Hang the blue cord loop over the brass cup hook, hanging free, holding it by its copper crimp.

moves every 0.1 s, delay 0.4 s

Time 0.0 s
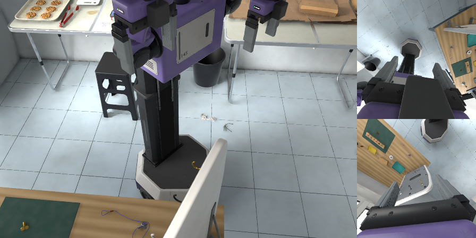C548 R485591370500600500571500570094e480580441 L554621427500600500429500430094e561586509

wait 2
R500502500501499501500
R501505499501496502500
R501509497502493504500
R502514495503490506500e501501495
R503518493505487509500e500502493
R504522492506483511500e499502492
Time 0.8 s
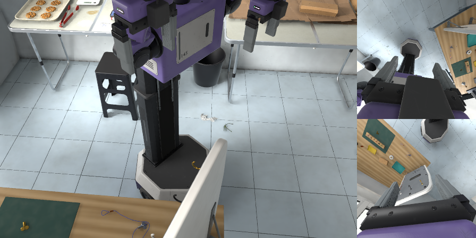C548 R485591370500600500571500570094e480580441 L554621427500600500429500430094e561586509

R504525490507480513500e501502491
R506527489507476514500e501503491
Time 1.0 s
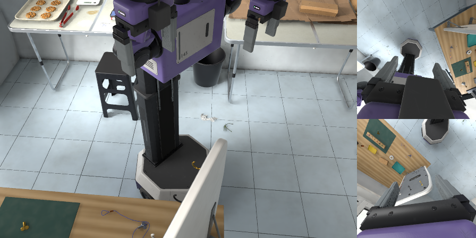C548 R485592369498600501569500572094e481581440 L554621427500600500429500430094e561586508

R508529488508472515500e502504490
R512531486508468516500e502505489
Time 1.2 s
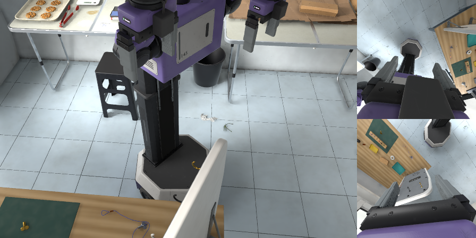C548 R485594368494600503564501577094e481581439 L554621427500600500429500430094e560586508

R515532484508463517500e502505488
R519533482509460517500e501505487
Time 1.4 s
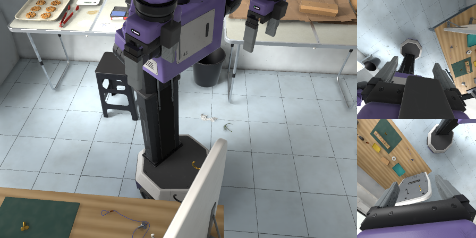C548 R486598367487599506556503583094e481581438 L554621427500600500429500430094e560586508

R523534481509458516500e499505485
R526539483510460511500e493505481
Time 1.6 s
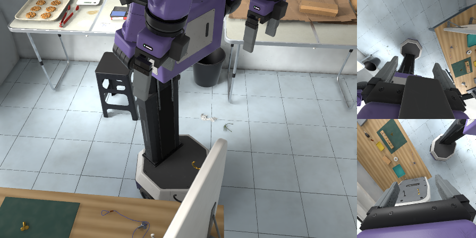C548 R487603365478597508543503590094e481582436 L554621427500600500429500430094e561586508

R527547487512468503500e481506473
R525553495515479493500e467509465
